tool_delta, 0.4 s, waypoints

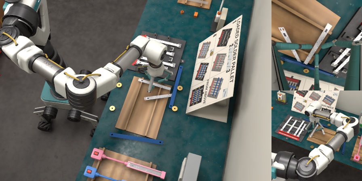R 47 1252 673, 0 100 0, 34 0 94, 31, tips 0 -23 168, 19 11 168, -19 11 168. Base. Camera 1253, -3 89 46, 100 4 0

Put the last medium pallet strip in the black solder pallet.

R500500508500500500499t500500500i500499500m501500500 B500500500
